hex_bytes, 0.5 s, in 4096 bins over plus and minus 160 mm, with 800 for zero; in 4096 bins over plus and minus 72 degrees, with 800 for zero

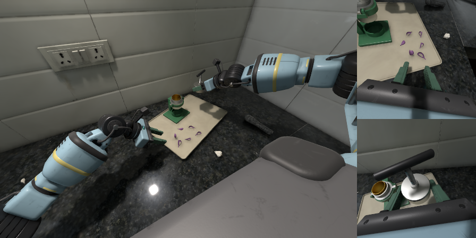R 115 350 597, -53 59 61, 76 0 65, 65. L -74 436 323, 68 68 27, 37 1 -93, 40. Base. Head -27 45. Camera 513, 0 71 71, 100 0 0

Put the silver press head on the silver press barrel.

85C5FF86877C80A8547EE800800800800800800A2B800800800800800
